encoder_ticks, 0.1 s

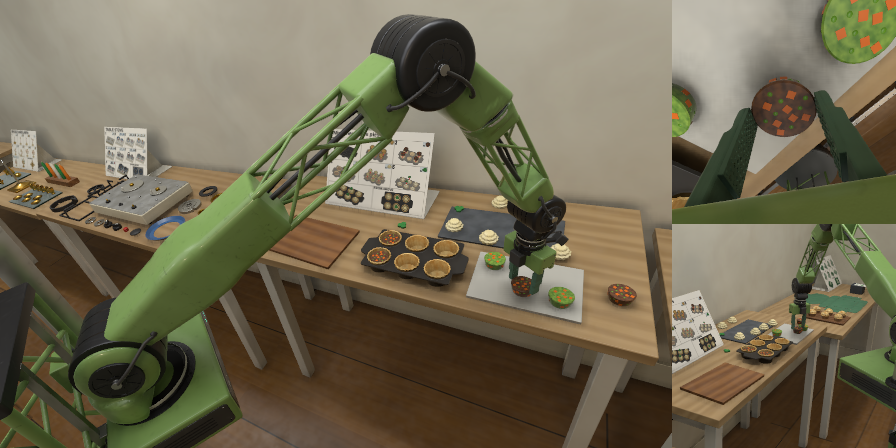R joints 11 58 93 0 30 -6, 919 -168 48, 0 0 -100, -9 -100 0, 56. Torso joints 816. Base. Camera 264 -588 822, 32 75 -58, 85 -50 -18
2175,2703,3103,2051,2387,1978,56,816,0,0,2048

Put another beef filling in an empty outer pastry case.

2152,2681,3122,2051,2390,2001,47,816,0,0,2048
